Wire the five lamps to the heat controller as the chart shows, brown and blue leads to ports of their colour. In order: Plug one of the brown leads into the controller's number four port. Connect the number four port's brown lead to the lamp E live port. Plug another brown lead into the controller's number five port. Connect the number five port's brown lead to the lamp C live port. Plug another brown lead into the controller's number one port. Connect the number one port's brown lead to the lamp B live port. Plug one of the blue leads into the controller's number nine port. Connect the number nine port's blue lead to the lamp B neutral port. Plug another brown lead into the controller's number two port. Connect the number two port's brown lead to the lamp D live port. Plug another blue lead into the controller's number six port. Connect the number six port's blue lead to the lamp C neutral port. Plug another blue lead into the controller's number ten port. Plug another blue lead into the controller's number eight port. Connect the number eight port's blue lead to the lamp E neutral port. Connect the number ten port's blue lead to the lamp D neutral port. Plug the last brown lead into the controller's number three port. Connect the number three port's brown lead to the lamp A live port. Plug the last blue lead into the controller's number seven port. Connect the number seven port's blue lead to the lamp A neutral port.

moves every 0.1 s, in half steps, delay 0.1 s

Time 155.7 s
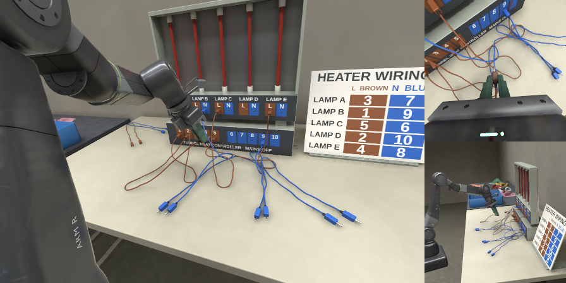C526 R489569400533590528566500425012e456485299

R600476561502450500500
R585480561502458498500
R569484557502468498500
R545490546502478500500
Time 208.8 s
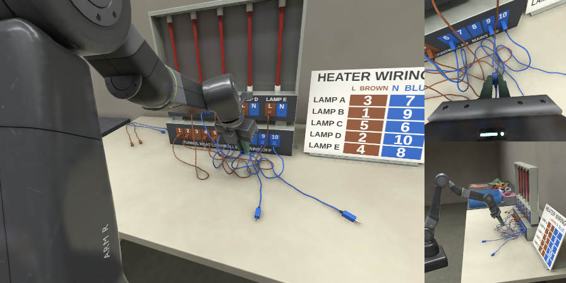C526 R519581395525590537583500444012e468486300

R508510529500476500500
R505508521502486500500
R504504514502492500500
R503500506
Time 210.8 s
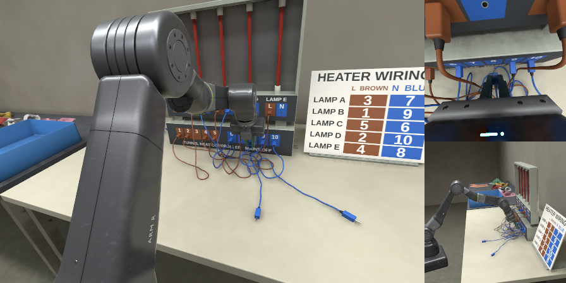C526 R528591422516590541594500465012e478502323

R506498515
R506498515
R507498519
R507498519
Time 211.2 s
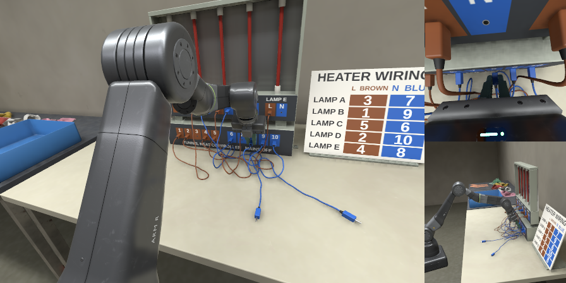C526 R530591426515590540594500465012e479505326

R505500518
hold
hold
R500498502502500500500
R497498496500500500500
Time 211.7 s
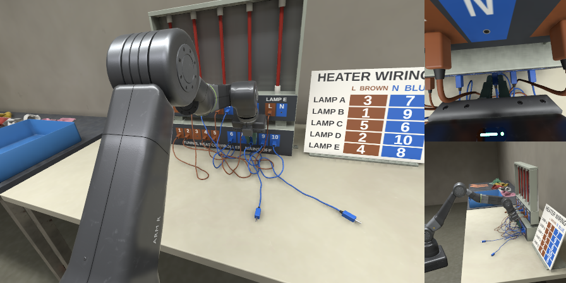C526 R530591427515590540594499465012e479506327

hold
hold
hold
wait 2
R497498496500500502515
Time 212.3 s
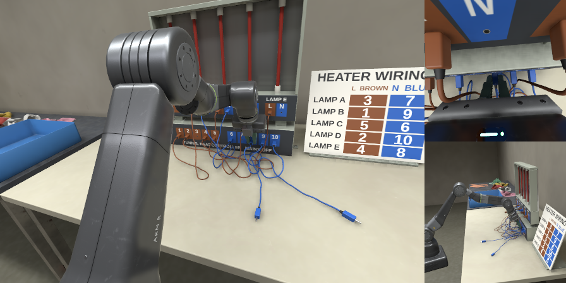C526 R530591427516590540594499465012e479505327

hold
hold
hold
hold
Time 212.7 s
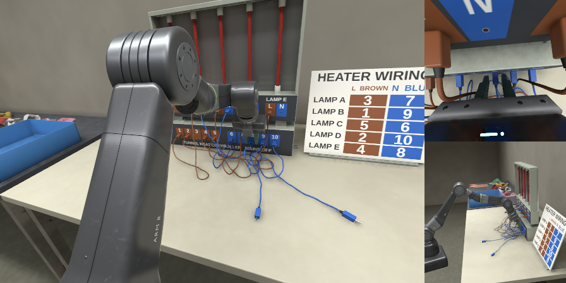C526 R530591426515590540594500465027e479505327

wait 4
R495492491500502498500
R491484481500504498500
R487474467500508500500
R484466456500514500505
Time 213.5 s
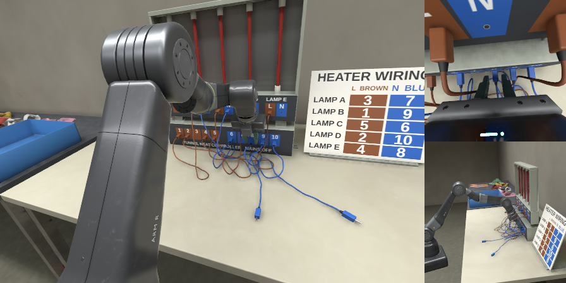C526 R529589424516590540593499463027e478504325

R480460448500528500500
R480460444500542500500
R484464444500556500500
R486468445498568500500
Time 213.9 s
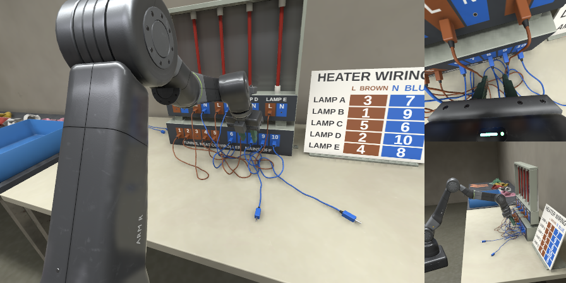C526 R526581414524590536583500445032e473495316

R486472447498572500500
R488474447500574500500
R490482445500576500500
R492488445500576500500
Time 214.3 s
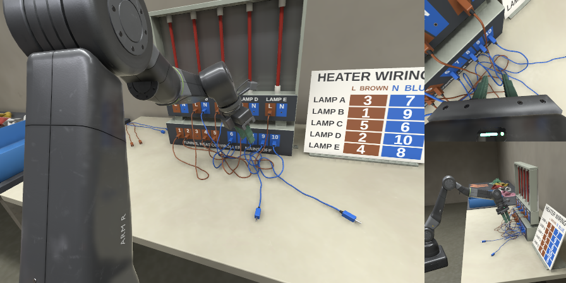C526 R523575400540591515536500407032e467491311

R496498444500576500500
R498506442500576500500
R499510439500576500500
R499510439500576500500
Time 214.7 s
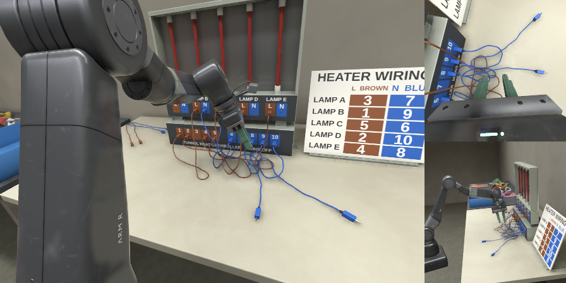C526 R522575390542591494486500401032e467492312

R499510439500576502500
R497510440500576502500
R497510440498574500500
R499510439498574500500
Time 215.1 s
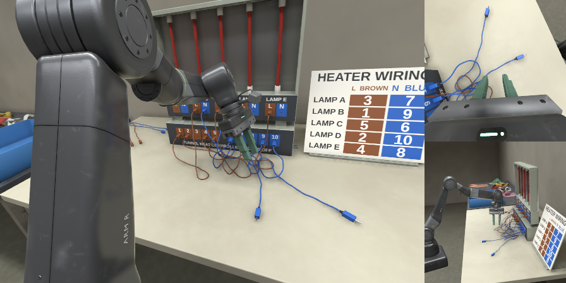C526 R522577376531591472433500426032e469493313

R500512441500572500500
R498514442500570500500
R496520444500560500500
R497526450500548500500
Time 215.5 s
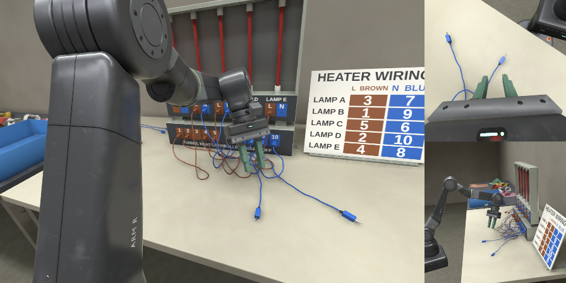C526 R522581362509591459402500478032e475493311

R496528458500534500500
R495528468500520500500
R495520479500512500500
R496514484500508500500
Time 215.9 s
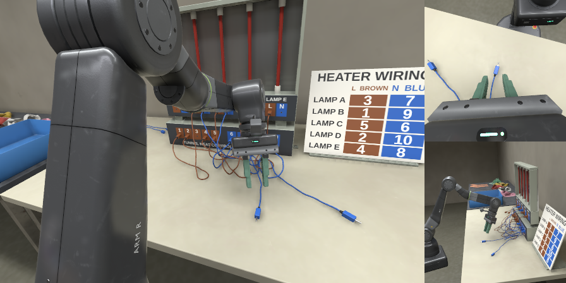C526 R521586354500591458400500500032e477492309

R499508490
R499504494
R499500496500500500500
hold
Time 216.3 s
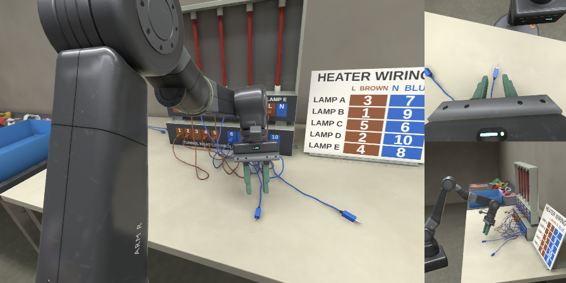C526 R521589352498591458400500504032e477492309

hold
hold
R497510494500504500495
R497524490500508500500
R498536488500510500500
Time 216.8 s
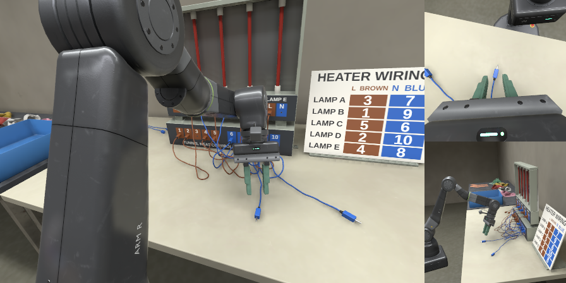C526 R521590352498591458400500505032e477492309

R500544488500512500500
R498542488500508500500
R499534490502504500500
R499522494
